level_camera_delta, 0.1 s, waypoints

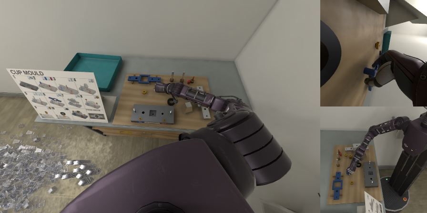R -6 591 461, -5 66 75, -100 0 -6, 23, tips 13 15 105, 13 64 106, 5 37 62, -8 34 55, -18 33 50. Base. Head -28 62. Camera 622, 0 88 47, 100 0 0

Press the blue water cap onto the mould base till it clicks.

R501475487500500500501t500500500i500501500m500500500r500500500l500500500 B500501500 E504500
